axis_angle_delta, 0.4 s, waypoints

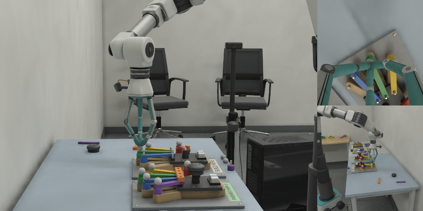R 440 -405 86, 0 0 -100, -99 10 0, 0, tips 0 -6 199, 6 3 200, -4 2 200. Base. Camera 1352 867 458, -60 -78 -16, -79 61 0

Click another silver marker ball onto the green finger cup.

position: -0.1 0.0 -1.3; rotation: -0.42 0.05 0.90 0.1; thumb: 0.0 0.7 -0.2; index: -1.1 -0.6 -0.4; middle: 1.3 -0.7 -0.5
base: 0.0 0.0 0.0
